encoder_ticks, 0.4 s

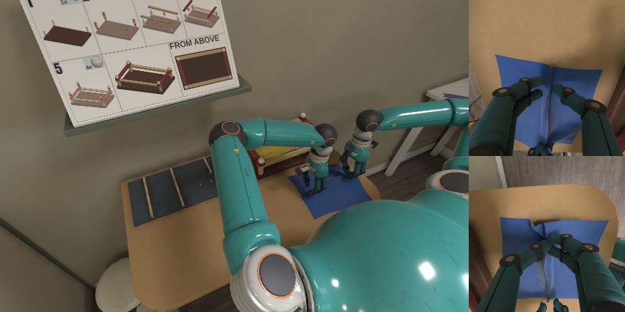R joints 101 94 -75 133 -85 80 61, 382 -277 44, -2 -1 -100, -100 -3 3, 0, tips 0 -2 143, 12 10 145, -12 8 145. L joints 128 24 -88 99 -79 76 101, 376 -108 44, -3 -1 -100, 100 3 -3, 15, tips 0 18 145, 12 -14 147, -12 -14 147. Torso joints 379. Base. Camera -29 322 719, 68 -24 -69, -36 -93 -3
3195,3116,1190,3561,1086,2954,2741,0,0,-2,143,12,10,145,-12,8,145,3500,2326,1050,3171,1148,2911,3197,15,0,18,145,12,-14,147,-12,-14,147,379,0,0,2048

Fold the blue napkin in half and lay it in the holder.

3195,3116,1190,3560,1086,2954,2741,0,0,5,140,12,2,142,-12,4,143,3498,2324,1048,3164,1146,2910,3193,38,0,28,145,12,-27,147,-12,-27,147,379,0,0,2048
